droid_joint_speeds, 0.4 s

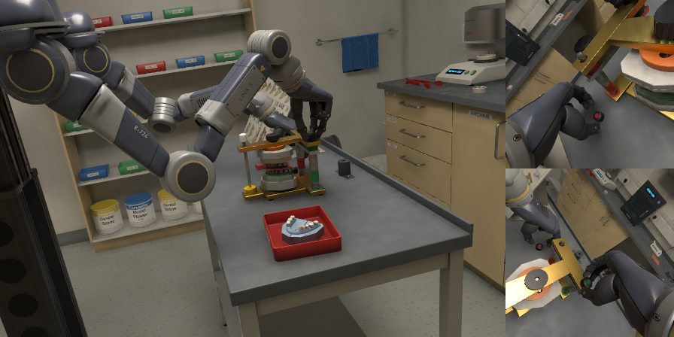R joints -4 45 -13 85 17 -92 -6, 580 -47 156, 0 0 -100, 87 49 0, 18, tips 15 30 124, 24 63 126, 6 63 126, -10 42 57, -22 42 51. L joints 39 50 -72 85 39 -64 15, 578 134 44, 0 0 -100, -93 36 0, 34, tips 15 -24 124, 23 -73 125, 7 -73 125, -10 -40 65, -21 -39 59. Torso joints 644. Base. Camera 285 -940 393, 16 94 -31, 97 -21 -13

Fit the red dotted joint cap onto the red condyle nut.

[0.01, 0.08, 0.02, 0.05, 0.01, -0.12, 0.02, 0.60, 0.000, -0.035, 0.001, -0.001, 0.033, 0.000, 0.000, 0.032, 0.001, 0.000, -0.004, 0.005, -0.001, -0.002, 0.006, 0.01, -0.11, -0.04, -0.11, -0.06, 0.15, -0.06, 0.60, 0.000, 0.012, 0.002, 0.000, 0.000, 0.000, 0.000, 0.000, 0.000, 0.001, 0.000, 0.003, 0.000, 0.003, 0.001, 0.000, 0.000, 0.000, 0.000]
